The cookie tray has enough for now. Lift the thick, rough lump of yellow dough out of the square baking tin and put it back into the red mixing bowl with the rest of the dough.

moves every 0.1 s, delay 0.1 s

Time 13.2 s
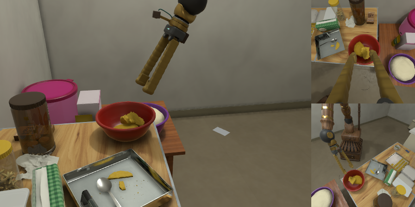C526 R492587467452586482465499594068

R508480503
R505488502
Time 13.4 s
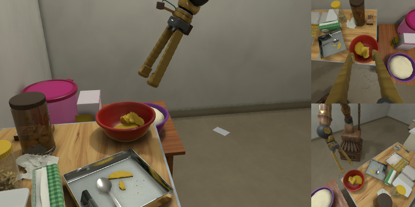C526 R494582468451585482465500594080

R502495501500500499500
hold
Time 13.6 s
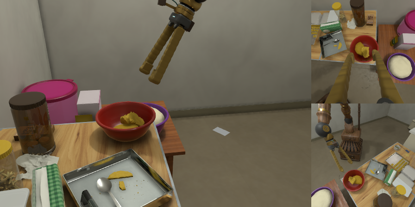C526 R495581469452586482465500594080

hold
hold
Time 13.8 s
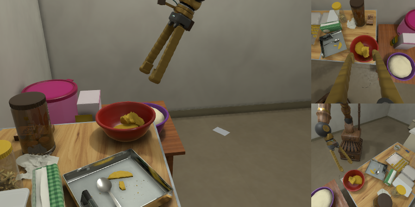C526 R495581468452586482465500594080

hold
hold
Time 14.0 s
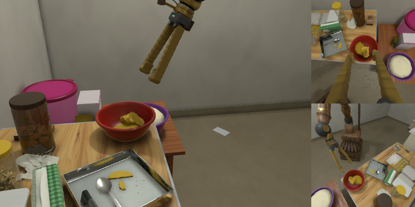C526 R495581468452586482465500594080

hold
hold
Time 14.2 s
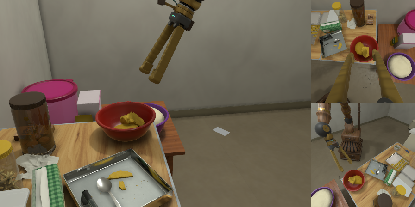C526 R495581468452586482465500594080

hold
hold
